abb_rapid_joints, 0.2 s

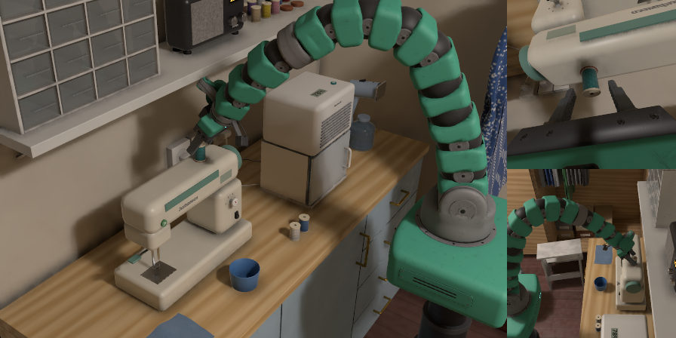R joints -20 9 -5 25 -18 7 40, 641 200 325, 58 0 -82, -2 100 -1, 60. Torso joints 408. Camera -242 1227 1052, 49 -71 -51, -82 -58 1
MoveAbsJ [-20.3,8.6,-4.8,25.4,-17.8,7.0,40.3], vmax, fine, tool0;
g_MoveTo 60.4;
Set_torso [407.7];

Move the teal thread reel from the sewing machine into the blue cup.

g_MoveTo 20.4;
